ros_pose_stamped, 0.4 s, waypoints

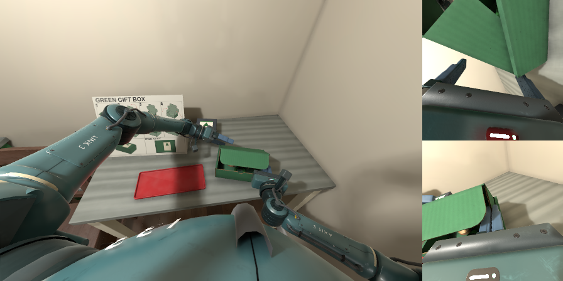R 488 -131 886, 97 0 -22, -1 -100 -6, 2. L 579 42 882, 4 -93 -36, 53 33 -78, 110. Base. Head 12 45. Camera 108 17 1366, 69 15 -71, 21 -98 0
right_pose: {position: {x: 0.4877, y: -0.1308, z: 0.8860}, orientation: {x: -0.781, y: 0.025, z: -0.623, w: 0.022}}
right_gripper: {position: 0.0017}
left_pose: {position: {x: 0.5792, y: 0.0425, z: 0.8819}, orientation: {x: 0.215, y: 0.797, z: -0.538, w: 0.172}}
left_gripper: {position: 0.1100}
base: {forward: 0.0000, left: 0.0000, turn_left: 0.000}
head: {pan: 0.209, tilt: 0.787}

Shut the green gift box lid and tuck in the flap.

right_pose: {position: {x: 0.4879, y: -0.1313, z: 0.8842}, orientation: {x: -0.785, y: 0.027, z: -0.619, w: 0.021}}
right_gripper: {position: 0.0004}
left_pose: {position: {x: 0.5798, y: 0.0190, z: 0.8680}, orientation: {x: 0.209, y: 0.798, z: -0.539, w: 0.171}}
left_gripper: {position: 0.0770}
base: {forward: 0.0001, left: -0.0001, turn_left: 0.000}
head: {pan: 0.211, tilt: 0.787}
